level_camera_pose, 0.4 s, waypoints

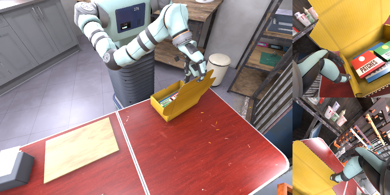R 158 329 397, 7 99 -11, 55 -13 -83, 50, tips 13 8 105, 18 70 106, 3 71 105. L 223 554 582, -22 96 -14, -64 -3 77, 35, tips 13 -15 105, 18 -62 105, 3 -63 106. Base. Camera 636, -3 75 66, 100 5 0
R539582349507599489555487417050t500500500i500500500m500500500 L556638396478596486436497577035t500500500i500500500m500500500 B500500500

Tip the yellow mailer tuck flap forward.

R540583349507599489555487417045t500503500i500496500m500495500 L556640396478597487436496577035t499499500i499498501
